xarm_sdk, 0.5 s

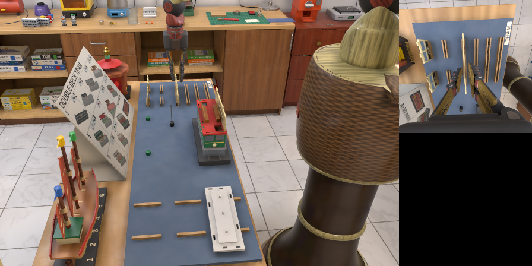R 667 -234 102, -1 0 -100, -96 -26 1, 18. Base. Camera 362 1057 711, 13 -82 -56, -99 -17 1
arm.set_servo_cartesian([667.1, -233.6, 101.9, 179.3, 0.5, -74.7])
arm.set_gripper_position(116)
base.move(0.0, 0.0, 0.0)

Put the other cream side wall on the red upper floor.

arm.set_servo_cartesian([668.2, -234.5, 98.5, 179.7, -0.1, -74.7])
base.move(0.2, 0.0, 0.0)
